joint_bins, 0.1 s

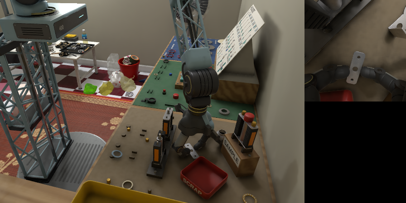R joints -2 74 -40 89 66 43 -107, 707 -303 765, 0 0 -100, 78 62 0, 20, tips 0 -23 157, 30 123 159, 0 20 160, -30 120 161. Torso joints 620. Base. Camera 634 -916 1359, -10 84 -54, 99 12 0

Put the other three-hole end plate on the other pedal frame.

128 128 128 128 128 128 128 25 128 127 128 128 128 128 128 128 128 128 128 128 128 128 128 128
